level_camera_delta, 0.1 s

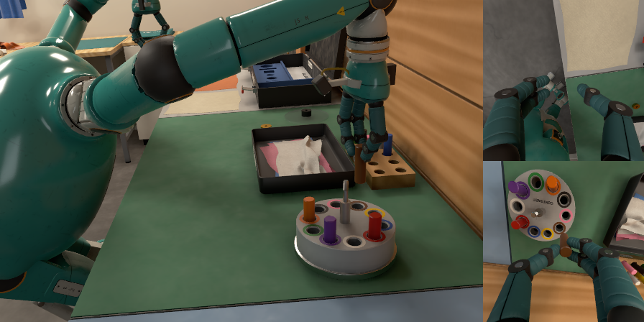R 175 281 656, 0 100 4, -27 -4 96, 8, tips 0 -13 145, 12 13 146, -12 11 146. L -304 201 1451, 1 100 1, 99 0 -17, 42, tips 0 30 146, 12 -29 147, -12 -29 146. Base. Camera 433, -3 40 92, 100 7 0

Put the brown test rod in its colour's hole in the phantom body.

R492509489500498500492t500508497i500493497m500494498 L500500500500500500501t500500500i500500500 B500500500
